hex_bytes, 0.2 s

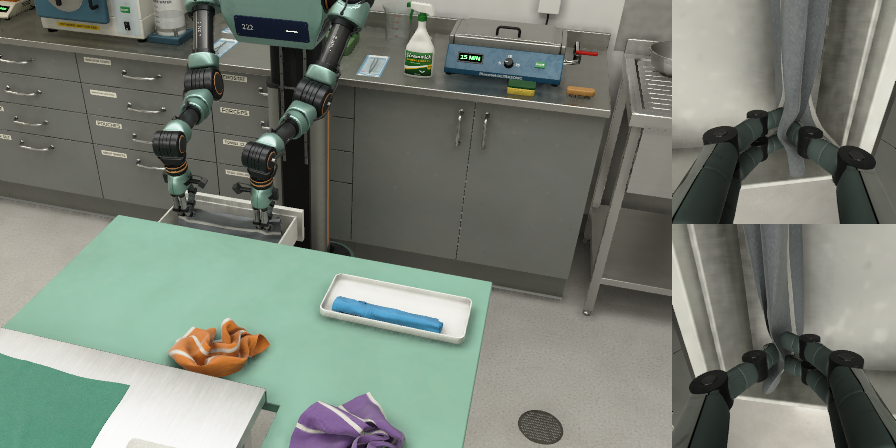R -404 1073 1703, 9 98 17, -27 19 -94, 0, tips 0 -12 146, 12 4 147, -12 5 146. L -181 1073 1638, 2 98 19, 27 -19 94, 0, tips 0 9 145, 12 -4 147, -12 -3 146. Base. Camera 1884, 1 55 84, 100 -1 0

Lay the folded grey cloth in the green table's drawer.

7F381C8878128007FBFFF8008008008008008008008008007FF7F08817E77FF7FDFFF800800800800800800800800800800800800
